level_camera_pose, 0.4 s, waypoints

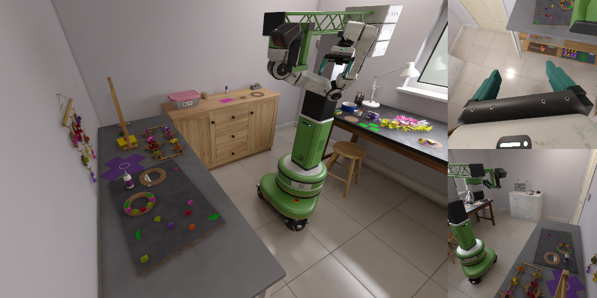R 486 217 940, -46 70 -55, -79 -3 62, 94. Base. Camera 727, -1 55 84, 100 2 0
R621554485454570445421497562094 B500500500

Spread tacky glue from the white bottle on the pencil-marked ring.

B551528516
